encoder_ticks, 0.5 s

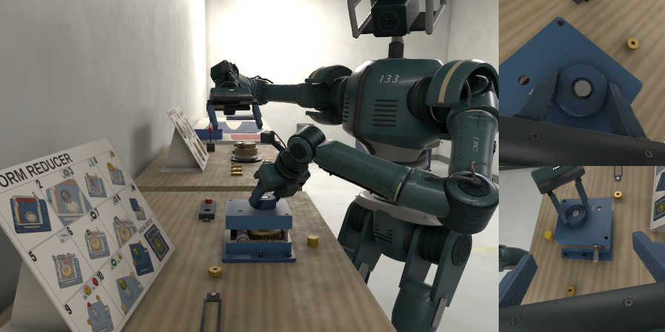R joints 86 84 -73 123 -53 61 -39, 382 -207 280, 20 74 -65, 96 -27 0, 110. L joints 53 30 -61 108 -99 66 -26, 411 -34 122, -1 -70 -71, -100 1 1, 54. Torso joints 436. Base. Camera 958 761 392, -52 -83 -20, -85 53 1
3027,3001,1220,3452,1442,2737,1601,110,2654,2393,1357,3281,923,2797,1752,54,436,0,0,2048

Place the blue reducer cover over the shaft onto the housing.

3027,3002,1220,3454,1442,2736,1602,110,2638,2397,1352,3279,915,2781,1737,44,436,0,0,2048
